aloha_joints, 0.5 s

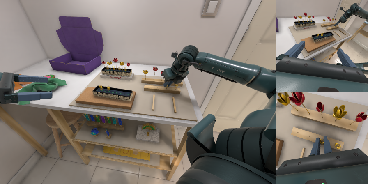R joints 127 95 -120 116 -106 76 39, 421 -473 855, 43 -13 -89, -27 -96 1, 13. L joints 57 20 -25 85 -86 82 -41, 538 28 972, 7 -92 -38, -100 -7 0, 110. Torso joints 242. Base. Head -35 37. Camera 100 -50 1184, 65 -46 -60, -58 -82 0
[0.999, 0.341, -0.443, 1.488, -1.498, 1.425, -0.714, 1.00, 2.218, 1.659, -2.100, 2.026, -1.859, 1.332, 0.673, 0.12, 0.242, 0.000, 0.000, 0.000, -0.616, 0.644]

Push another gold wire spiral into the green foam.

[0.999, 0.341, -0.443, 1.488, -1.498, 1.425, -0.715, 1.00, 2.249, 1.605, -2.014, 2.016, -1.789, 1.434, 0.687, 0.09, 0.242, 0.000, 0.000, 0.000, -0.615, 0.644]
